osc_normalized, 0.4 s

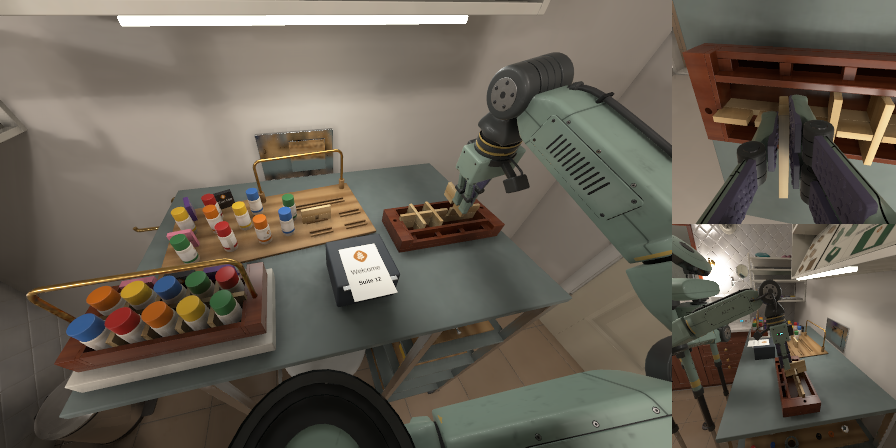R 603 -359 109, 20 -17 -96, -7 98 -18, 7. Base. Head -8 43. Camera 238 -11 420, 72 -10 -68, -13 -99 0

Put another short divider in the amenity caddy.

[-0.004, -0.013, -0.030, -0.007, 0.002, 0.004, 1.00, 0.000, 0.000, 0.000, 0.000, 0.000]
